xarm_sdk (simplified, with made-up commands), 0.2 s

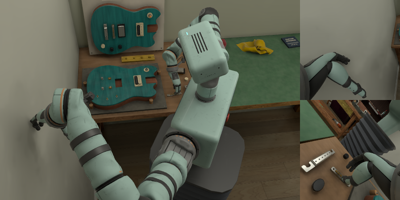R 198 -398 33, 0 0 -100, -60 80 0, 24, tips 13 21 104, 18 57 105, 3 57 105. L 347 343 544, 0 0 -100, -100 0 0, 81, tips 13 10 103, 18 -89 104, 4 -90 105. Base. Camera -67 665 1223, 24 -60 -76, -92 -39 2
right.set_servo_cartesian([198.1, -397.8, 33.5, -179.8, -0.1, -142.9])
right.set_gripper_position(248)
right.move_thumb(12.7, 21.3, 104.2)
right.move_index(17.9, 57.4, 105.1)
right.move_middle(3.0, 57.4, 105.3)
left.set_servo_cartesian([347.0, 343.0, 543.9, 180.0, -0.1, -90.1])
left.set_gripper_position(850)
left.move_thumb(12.7, 10.3, 103.3)
left.move_index(17.8, -89.1, 104.3)
left.move_middle(3.7, -89.6, 105.5)
base.move(0.0, 0.0, 0.0)

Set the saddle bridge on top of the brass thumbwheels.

right.set_servo_cartesian([199.5, -398.4, 34.1, -179.8, -0.1, -142.9])
right.set_gripper_position(247)
right.move_thumb(12.8, 20.7, 104.4)
right.move_index(17.9, 57.6, 105.2)
right.move_middle(3.1, 56.8, 105.4)
left.set_servo_cartesian([346.9, 342.9, 543.9, 179.9, -0.2, -90.1])
left.move_middle(3.4, -89.6, 105.2)
base.move(0.2, 0.0, 0.0)
